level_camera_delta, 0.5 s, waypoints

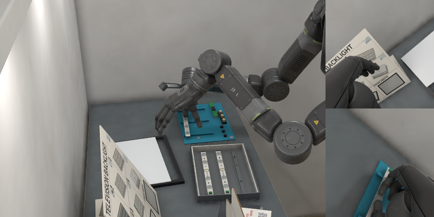R 38 1010 1886, 0 100 -3, -10 3 99, 3, tips 18 33 107, 18 58 108, 6 43 66, -10 41 58, -21 39 53. L 11 773 1382, 0 100 0, 100 0 9, 96, tips 15 12 123, 21 -106 124, 4 -106 125, -13 -107 122, -28 -104 102. Base. Camera 1827, -2 46 89, 100 5 0

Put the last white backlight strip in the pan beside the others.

R508451479500482500497t500506496i501493496m500501497r500501499l500501498 L500500500500500500500 B500500500
